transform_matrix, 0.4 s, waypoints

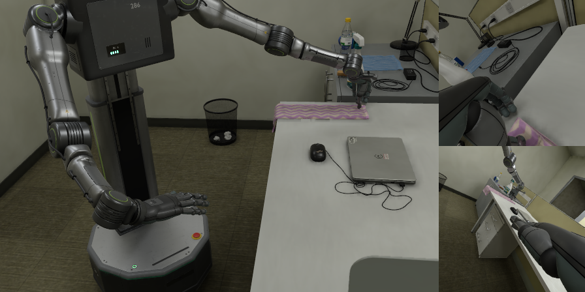R 707 -188 831, -4 29 -96, -13 95 30, 32, tips 66 123 89, 31 166 121, 5 179 124, -20 166 123, -44 137 112. L 416 966 779, -2 3 -100, 34 -94 -3, 45, tips 18 -24 148, 25 -87 149, 5 -87 149, -15 -88 145, -33 -90 130. Camera 1621 -595 1639, -74 47 -49, 57 82 -6
right matrix: -0.990 -0.134 -0.038 0.707 -0.139 0.946 0.294 -0.188 -0.004 0.296 -0.955 0.831; gripper: 0.032; thumb: 0.066 0.123 0.089; index: 0.031 0.166 0.121; middle: 0.005 0.179 0.124; ring: -0.020 0.166 0.123; little: -0.044 0.137 0.112
left matrix: 0.939 0.343 -0.016 0.416 0.343 -0.939 0.027 0.966 -0.006 -0.030 -1.000 0.779; gripper: 0.045; thumb: 0.018 -0.024 0.148; index: 0.025 -0.087 0.149; middle: 0.005 -0.087 0.149; ring: -0.015 -0.088 0.145; little: -0.033 -0.090 0.130

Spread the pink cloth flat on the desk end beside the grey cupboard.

right matrix: -0.990 -0.134 -0.038 0.707 -0.139 0.945 0.295 -0.188 -0.004 0.298 -0.955 0.831; gripper: 0.031; index: 0.031 0.167 0.120; middle: 0.005 0.179 0.125; ring: -0.020 0.166 0.122; little: -0.044 0.138 0.111
left matrix: 0.939 0.343 -0.014 0.415 0.343 -0.939 0.037 0.967 -0.001 -0.039 -0.999 0.771; middle: 0.005 -0.087 0.150
